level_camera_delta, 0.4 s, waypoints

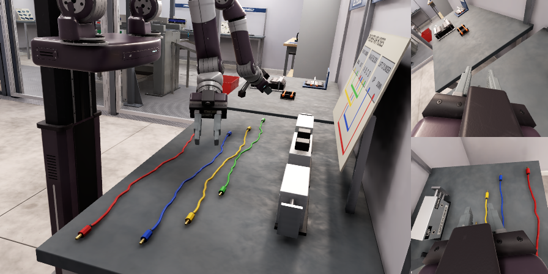R 21 290 801, -1 65 -76, -100 5 5, 36. L 283 296 1509, 51 46 73, 54 49 -69, 36. Base. Camera 449, 2 34 94, 100 -6 0

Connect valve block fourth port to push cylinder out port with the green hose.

R534540529506514502500 L496539500468460486500 B500500500
